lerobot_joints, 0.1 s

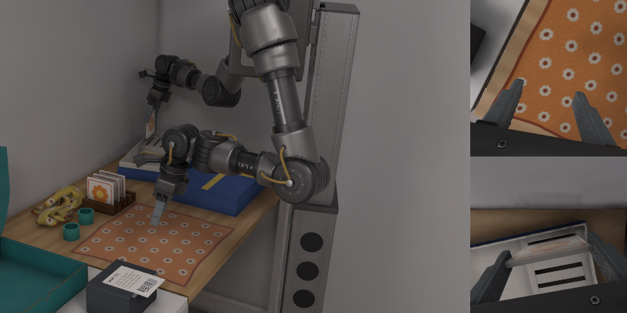R joints 18 3 46 85 -12 -87 -31, 493 -517 901, 29 -2 -96, -6 -100 0, 89. L joints -26 17 -20 127 6 -84 20, 273 234 893, 24 0 -97, 1 -100 0, 60. Torso joints 945. Base. Camera -28 1491 1560, 9 -93 -36, -99 -12 7
{"right_j1.pos": 17.9, "right_j2.pos": 3.0, "right_j3.pos": 46.2, "right_j4.pos": 84.7, "right_j5.pos": -12.0, "right_j6.pos": -86.6, "right_j7.pos": -31.1, "right_grip.pos": 81, "left_j1.pos": -25.7, "left_j2.pos": 16.8, "left_j3.pos": -19.9, "left_j4.pos": 126.7, "left_j5.pos": 6.4, "left_j6.pos": -84.0, "left_j7.pos": 19.8, "left_grip.pos": 55, "t1.pos": 945.0, "forward.pos": 0.0, "left.pos": 0.0, "turn_left.pos": 0.0}

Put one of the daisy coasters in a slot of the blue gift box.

{"right_j1.pos": 17.4, "right_j2.pos": 3.4, "right_j3.pos": 46.0, "right_j4.pos": 81.2, "right_j5.pos": -12.1, "right_j6.pos": -83.2, "right_j7.pos": -31.3, "right_grip.pos": 69, "left_j1.pos": -25.7, "left_j2.pos": 16.8, "left_j3.pos": -19.9, "left_j4.pos": 126.7, "left_j5.pos": 6.4, "left_j6.pos": -84.0, "left_j7.pos": 19.8, "left_grip.pos": 55, "t1.pos": 945.0, "forward.pos": 0.1, "left.pos": 0.0, "turn_left.pos": 0.0}
